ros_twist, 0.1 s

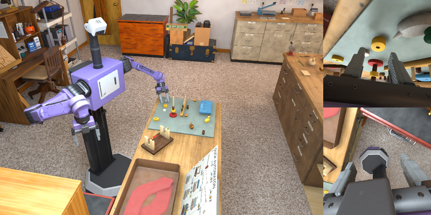R 418 -482 333, 0 0 -100, -57 -82 0, 94. L 340 390 60, 47 -36 -81, 61 79 0, 49. Base. Camera 1206 -1054 1130, -44 70 -56, 85 52 -1

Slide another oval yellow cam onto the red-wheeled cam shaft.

right_twist: {linear: {x: 0.000, y: 0.000, z: 0.000}, angular: {x: 0.00, y: 0.00, z: 0.00}}
right_gripper: {position: 0.094}
left_twist: {linear: {x: 0.014, y: -0.017, z: -0.051}, angular: {x: 0.00, y: 0.00, z: 0.00}}
left_gripper: {position: 0.049}
cmd_vel: {linear: {x: 0.000, y: 0.000}, angular: {z: 0.00}}
